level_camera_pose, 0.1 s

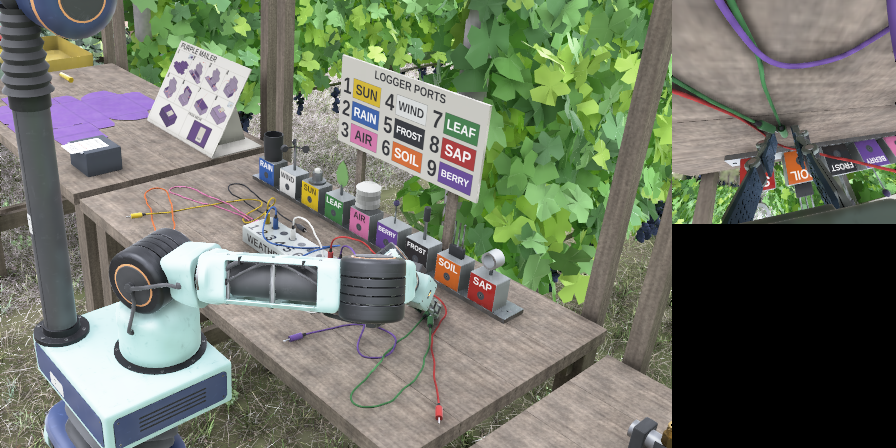R 239 895 1379, 38 70 60, -85 1 53, 27. Base. Camera 922, 2 45 89, 100 -5 0
R560724595538570560415501553027 B500500500

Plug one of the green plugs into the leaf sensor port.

R559725594538571560415501553027
